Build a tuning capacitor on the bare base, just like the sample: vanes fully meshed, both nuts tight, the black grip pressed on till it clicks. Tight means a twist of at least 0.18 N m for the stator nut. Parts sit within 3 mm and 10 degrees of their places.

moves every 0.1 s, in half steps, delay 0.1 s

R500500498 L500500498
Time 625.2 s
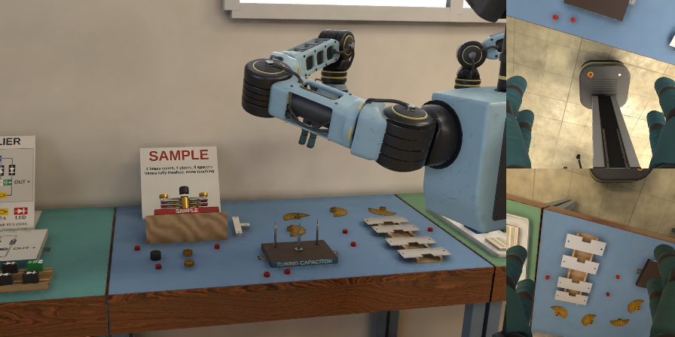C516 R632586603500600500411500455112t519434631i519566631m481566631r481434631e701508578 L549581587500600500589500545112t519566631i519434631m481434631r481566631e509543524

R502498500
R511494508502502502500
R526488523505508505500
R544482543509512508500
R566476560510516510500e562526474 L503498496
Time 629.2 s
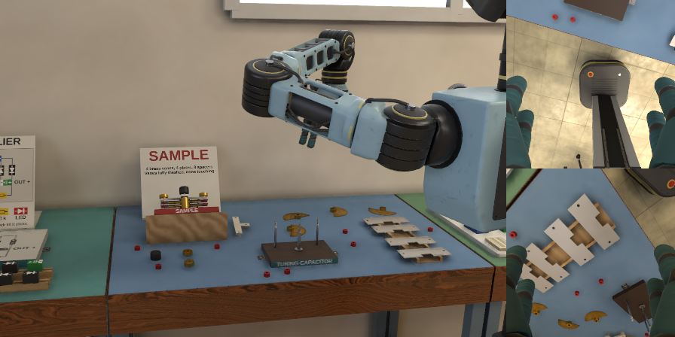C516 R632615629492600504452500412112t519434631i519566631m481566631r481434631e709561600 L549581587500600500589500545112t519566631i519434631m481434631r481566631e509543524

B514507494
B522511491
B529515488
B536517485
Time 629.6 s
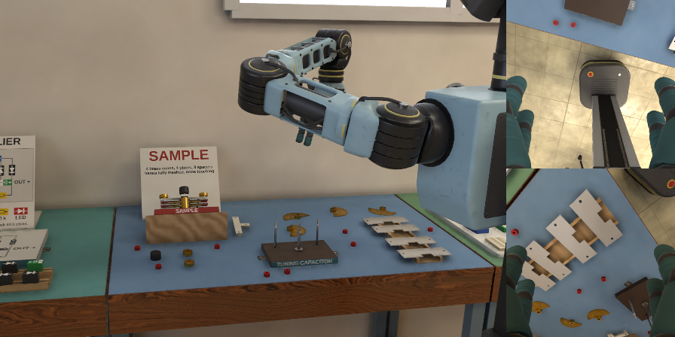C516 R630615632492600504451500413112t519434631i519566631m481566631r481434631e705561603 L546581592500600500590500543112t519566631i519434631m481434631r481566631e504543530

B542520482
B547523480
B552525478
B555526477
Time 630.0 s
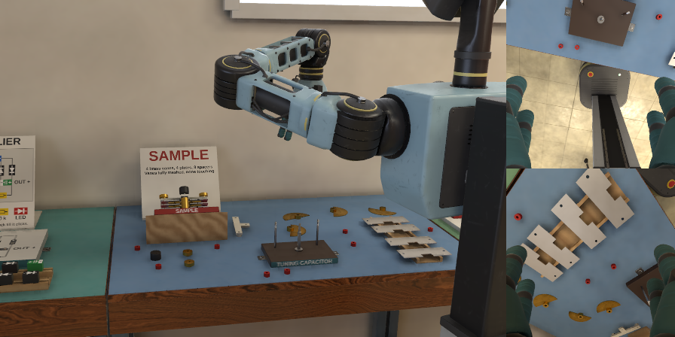C516 R621615643492600504447500415112t519434631i519566631m481566631r481434631e695561610 L535581608500600500592500539112t519566631i519434631m481434631r481566631e491543547

B557527476
B558528476
B559528476
B558527476
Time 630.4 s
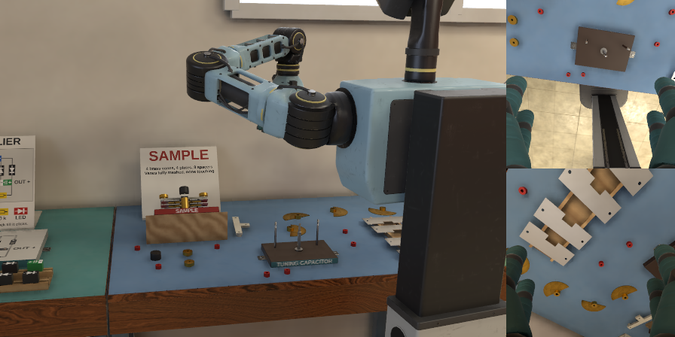C516 R611615660493600505441500419112t519434631i519566631m481566631r481434631e682561621 L522581630500600500595500532112t519566631i519434631m481434631r481566631e474543573

B556526476
B553525478
B549523480
B543521482
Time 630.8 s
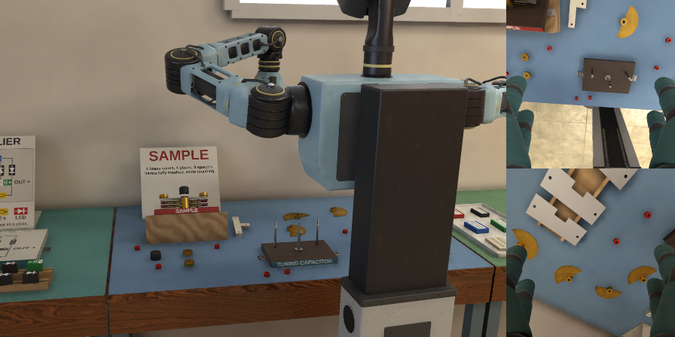C516 R601615677493600505436500424112t519434631i519566631m481566631r481434631e671561634 L511581654500600500597500526112t519566631i519434631m481434631r481566631e459543600

B537518484
B531515486
B525512489
B517509493
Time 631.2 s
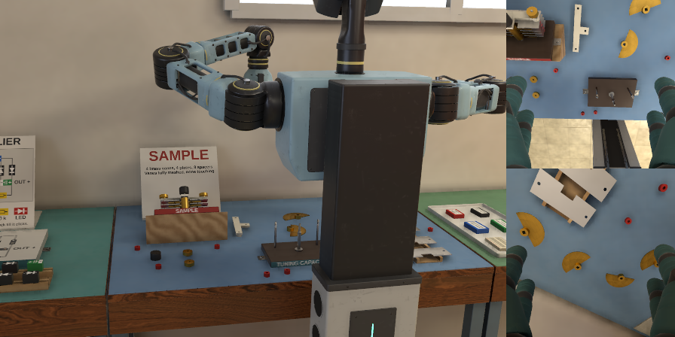C516 R595615689494600506432500427112t519434631i519566631m481566631r481434631e663561642 L504581670500600500598500521112t519566631i519434631m481434631r481566631e450543618

B509505496
hold
hold
hold
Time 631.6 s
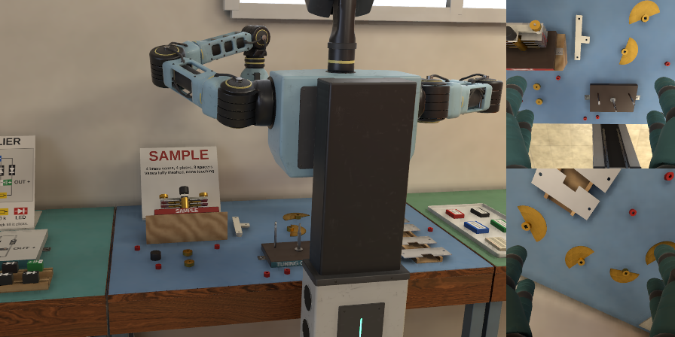C516 R594615693494600506431500428112t519434631i519566631m481566631r481434631e661561645 L502581675500600500598500520112t519566631i519434631m481434631r481566631e447543624

hold
hold
hold
hold
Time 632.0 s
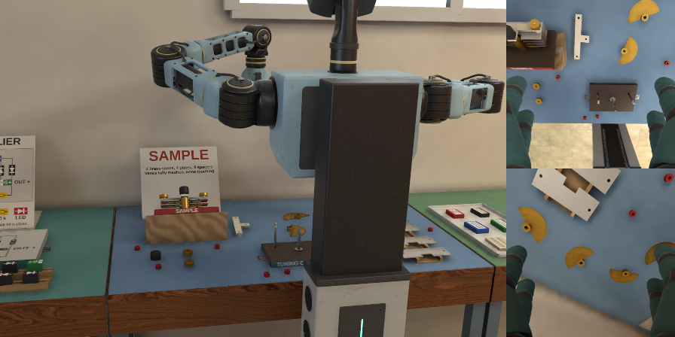C516 R594615692493600506431500428112t519434631i519566631m481566631r481434631e660561645 L503581675500600500598500520112t519566631i519434631m481434631r481566631e448543624

hold
R504492503500506500500t500506500i500494500m500494500r500506500 L521496488500490500500t500494500i500506500m500506500r500494500
R509488514500514500500t500512500i500488500m500488500r500512500 L545498480498480500500t500488500i500512500m500512500r500488500
R519492530500530500500t500512500 L580518469498462500500t500488500i500512500m500512500r500488500
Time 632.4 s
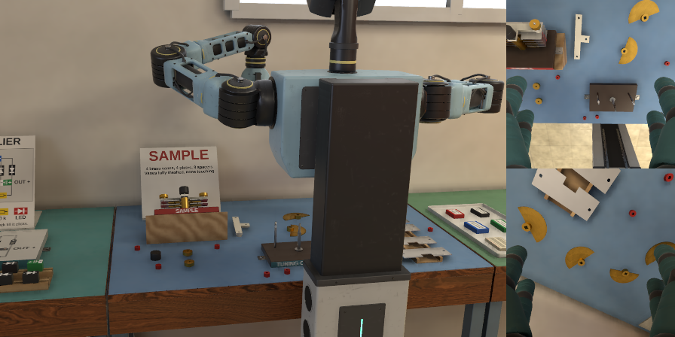C516 R594615692493600506431500428112t519435631i519565631m481565631r481435631e660561645 L503581674500600500598500521112t519565631i519435631m481435631r481565631e448543624

R528504544502546500500t500511500i500489500m500489500r500511500 L608542460496448499500t500489500i500511500m500511500r500489500
R536524556502560498500t500511500i500489500m500489500r500511500 L626570451496438497500t500489500i500511500m500511500r500489500
R541540563502568498500t500511500i500489500m500489500r500511500 L634590449496432497500t500489500i500511500m500511500r500489500
R542554565500572500500t500511500i500489500m500489500r500511500 L637604447497432495500t500489500i500511500m500511500r500489500
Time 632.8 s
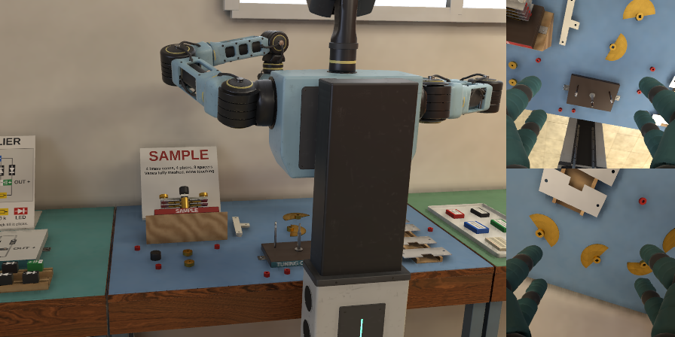C516 R598615699495600507417500445085t519450631i519551631m481551631r481449631e660561646 L518586669500600498590501544085t519550631i519449631m481449631r481551631e454543630

R544564568500572500500t500511500i500489500m500489500r500511500 L634612449497434495500t500489500i500511500m500511500r500489500
R544572566502570500500t500511500i500489500m500489500r500511500 L630618450497436495500t500489500i500511500m500511500r500489500
R545576562502568498500t500511500i500489500m500489500r500511500 L626622449497438493500t500489500i500511500m500511500r500489500
R542580557502564498500t500512500i500488500m500489500r500511500 L621626453499440494500t500488500i500512500m500512500r500488500
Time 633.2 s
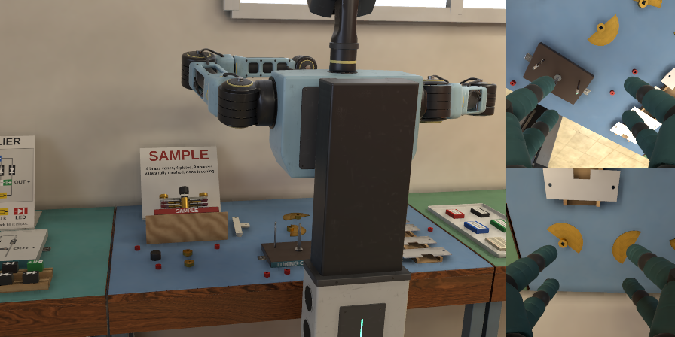C516 R605625710498600507402499481059t519464631i519539632m481539632r481461632e657564648 L540604662502600497568501574059t519536631i519461631m481461631r481539631e467548638

R540582555502562498500t500505500i500488500m500488500r500512500 L617628454499442494500t500488500i500512500m500512500r500488500
R537584552502558498500t500506499i500494499m500495499r500505499 L613632455501446494500t500494500i500512500m500512500r500488500e603558524
R533584549502554498500i500494499m500494499r500506499 L609636456501448494500t500495500i500506500m500506500r500494500
R532588545502550498500t500506499i500494499m500494499r500506499 L604640459501450494500i500502499m500502499r500498499
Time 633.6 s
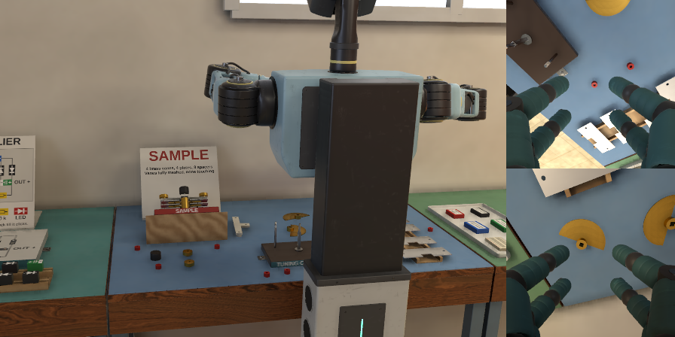C516 R612638720501600507401500516037t519473631i519527632m481527632r481473632e652569652 L560624655504600497540501591033t519523631i519474632m481474632r481526632e483557643

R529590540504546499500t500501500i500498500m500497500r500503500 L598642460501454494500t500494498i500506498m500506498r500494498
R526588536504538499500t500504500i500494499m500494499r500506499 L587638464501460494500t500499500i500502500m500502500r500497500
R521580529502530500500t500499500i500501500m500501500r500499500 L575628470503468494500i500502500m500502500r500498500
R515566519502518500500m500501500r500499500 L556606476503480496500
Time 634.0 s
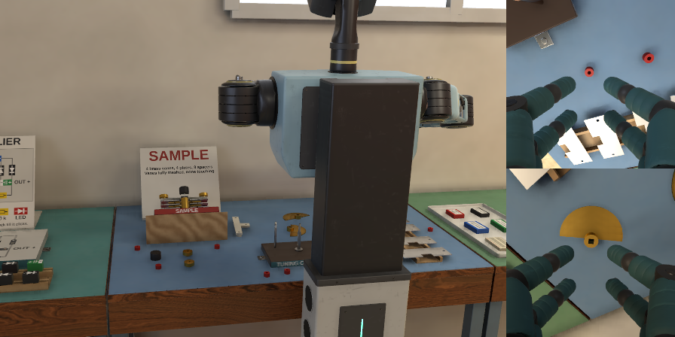C516 R617652727503600507409500541029t519478631i519523631m481523631r481477631e645575656 L576647649507600498515501599023t519519630i519480630m481480630r481520630e499569644

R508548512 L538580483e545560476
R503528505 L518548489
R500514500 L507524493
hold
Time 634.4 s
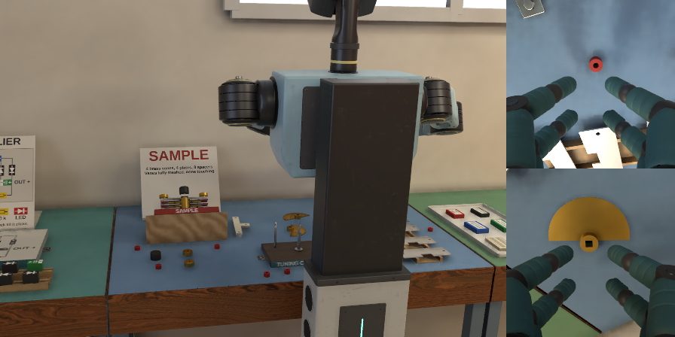C516 R619662730504600507412500548030t519477631i519523631m481523631r481477631e639580657 L584662646508600499506501600025t519521631i519479631m481479631r481520631e508579640

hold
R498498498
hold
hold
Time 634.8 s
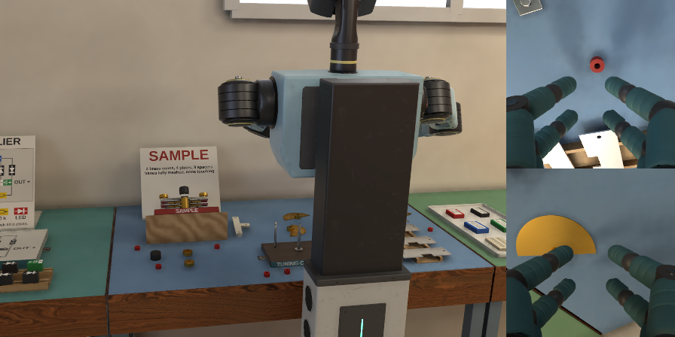C516 R619662730504600508412500548030t519477631i519523631m481523631r481477631e639580657 L584663646508600499507500600025t519521631i519479631m481479631r481520631e509580640

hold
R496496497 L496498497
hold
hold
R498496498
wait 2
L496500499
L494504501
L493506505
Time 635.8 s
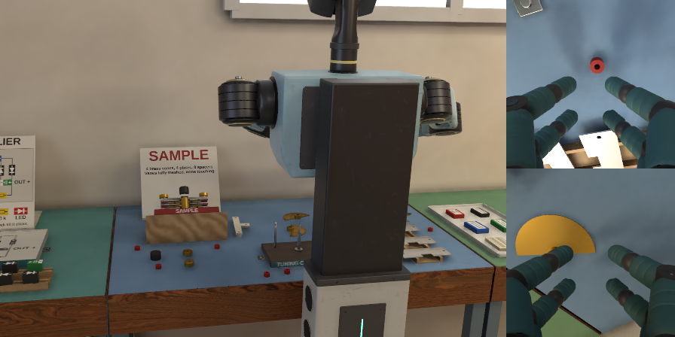C516 R619662730504600508412500548030t519477631i519523631m481523631r481477631e639580658 L584663646508600500507500600025t519521631i519479631m481479631r481520631e508580640

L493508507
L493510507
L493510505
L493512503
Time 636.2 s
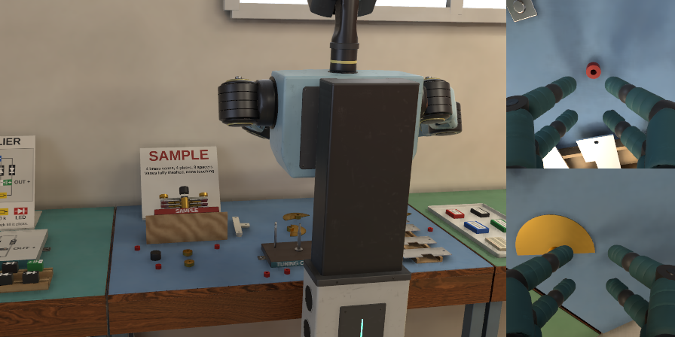C516 R619662730504600508412500548030t519477631i519523631m481523631r481477631e639580658 L583664647508600499507500600025t519521631i519479631m481479631r481520631e508580640

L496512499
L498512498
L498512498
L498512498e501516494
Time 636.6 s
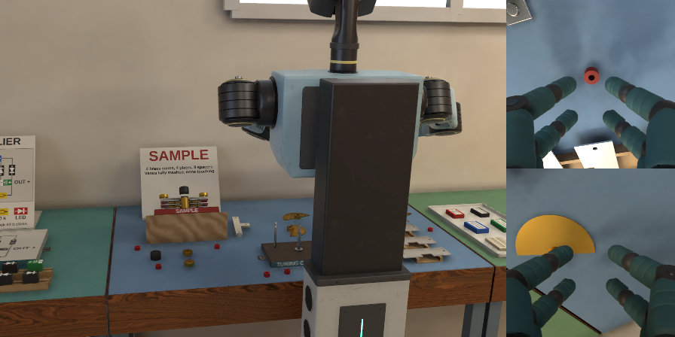C516 R619662730504600508412500548030t519477631i519523631m481523631r481477631e639580658 L582667647508600499507500600025t519521631i519479631m481479631r481520631e508581639

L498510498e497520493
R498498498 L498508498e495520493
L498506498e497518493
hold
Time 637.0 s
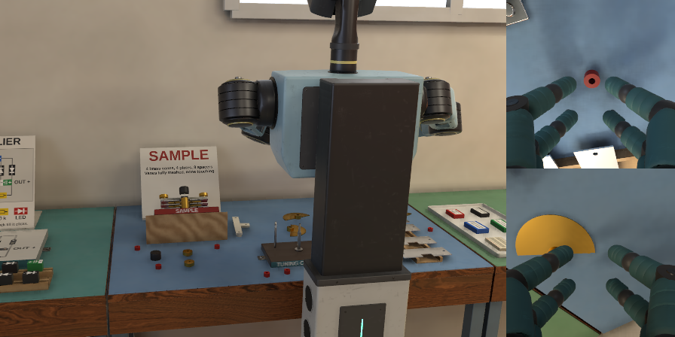C516 R619662730504600508412500548030t519477631i519523631m481523631r481477631e639580658 L582668647508600499507500600025t519521631i519479631m481479631r481520631e508584638

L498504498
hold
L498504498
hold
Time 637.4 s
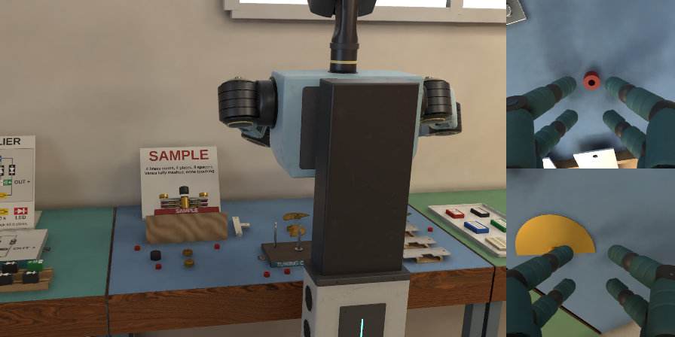C516 R619662730504600508412500548030t519477631i519523631m481523631r481477631e639580658 L582669647508600499507500600025t519521631i519479631m481479631r481520631e507585638

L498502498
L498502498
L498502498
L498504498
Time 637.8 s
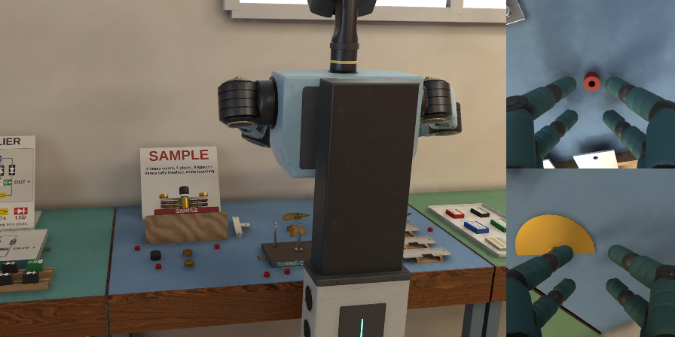C516 R619662730504600508412500548030t519477631i519523631m481523631r481477631e639580658 L582670647508600499507500600025t519521631i519479631m481479631r481520631e508585638

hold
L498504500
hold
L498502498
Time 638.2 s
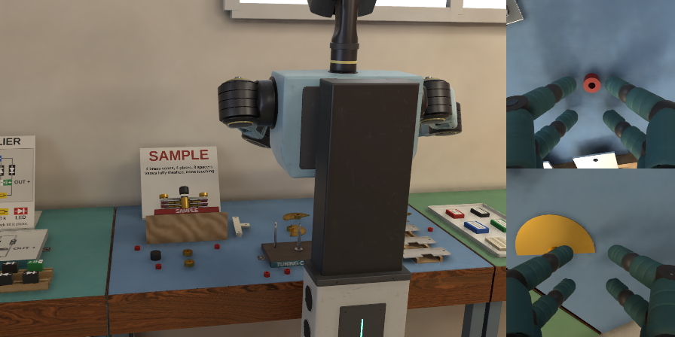C516 R619662730504600508412500548030t519477631i519523631m481523631r481477631e639580658 L582670647508600499507500600025t519521631i519479631m481479631r481520631e508586637

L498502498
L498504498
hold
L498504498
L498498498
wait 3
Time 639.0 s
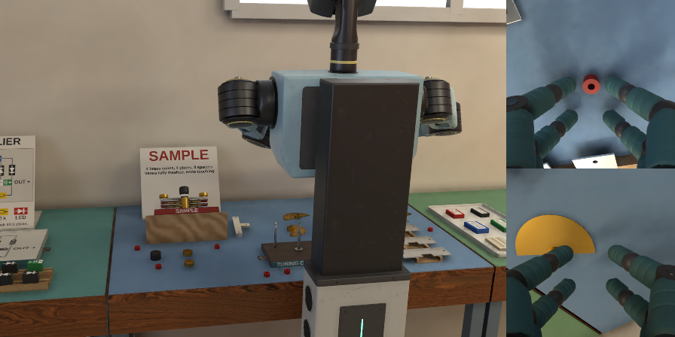C516 R619662730504600508412500548030t519477631i519523631m481523631r481477631e639580658 L582671648508600500507500600025t519520631i519479631m481479631r481520631e508586637

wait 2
R501496496 L498500498t500494499i500510500m500510500r500490500
R501492496 Lt500494500
R505490497 Li500505500m500505500r500495500
R509488498 Lt500495500i500504500m500504500r500496500
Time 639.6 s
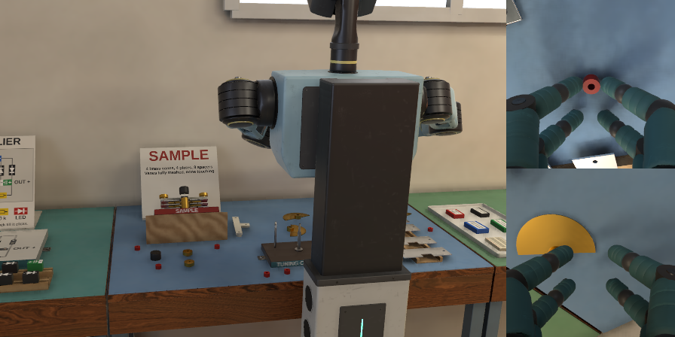C516 R619662730504600508412500548030t519477631i519523631m481523631r481477631e639580657 L582671648508600499507500600014t519516631i519486631m481487631r481513631e508586637

R513488498500498500500 Lt500498499i500503499m500502499r500498499
R515488497 L498498498t500495498i500508497m500507497r500492497
R517490497 L498484498t500493497i500513494m500511495r500489495
R519494498 L494464497i500514494m500511495r500489495
